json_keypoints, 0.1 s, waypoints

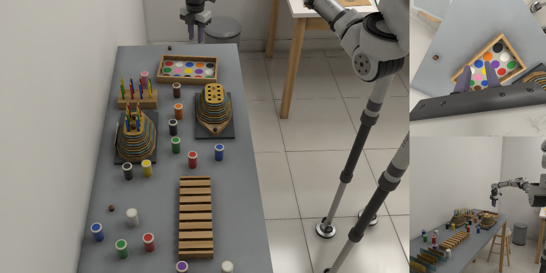R 729 -463 120, 0 -1 -100, -80 59 0, 30. Base. Camera 747 938 1032, -3 -69 -72, -100 4 0
{"arm": {"points": [729.0, -462.2, 240.1, 748.8, -478.2, 120.2, 708.5, -448.5, 120.0]}, "base": [0.0, 0.0, 0.000]}

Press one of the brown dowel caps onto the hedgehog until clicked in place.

{"arm": {"points": [729.2, -461.8, 239.8, 749.2, -477.8, 119.9, 708.4, -448.6, 119.7]}, "base": [54.7, -50.6, 0.000]}
